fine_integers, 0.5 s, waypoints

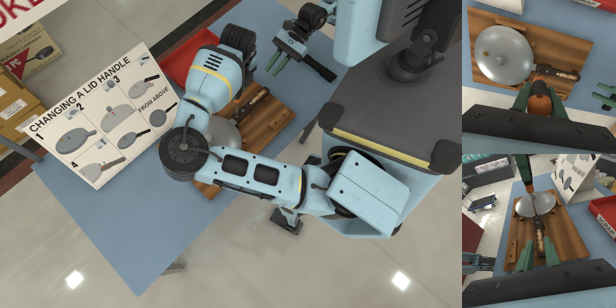R 377 -98 127, 15 83 -53, 98 -18 1, 20. L 407 73 193, -2 1 -100, -17 -99 0, 33. Base. Camera 147 487 952, 20 -29 -94, -83 -56 0
37742,-9847,12652,-17738,-14874,-9846,2041,40661,7279,19270,-31251,2637,309,3285,0,0,0

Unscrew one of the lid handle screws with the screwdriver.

37777,-9832,12671,-17740,-14876,-9844,2041,40716,7556,19070,-27597,-14938,-12,46,-8,6,0
